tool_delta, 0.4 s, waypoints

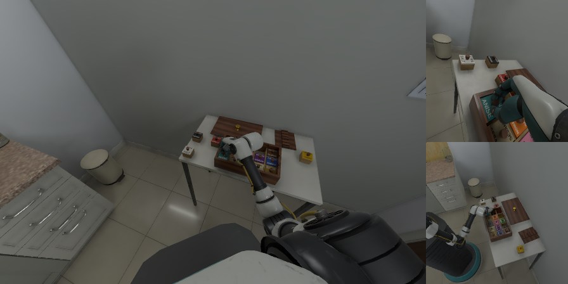R 60 607 474, -21 98 -3, -40 -6 91, 9, tips 15 34 124, 24 58 125, 6 59 125, -10 43 56, -22 42 51. Base. Camera 699, 0 74 68, 100 0 0

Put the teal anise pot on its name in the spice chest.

R497499511500500500491t500509497i499495498m500496499r500500500l501499501 B500500500
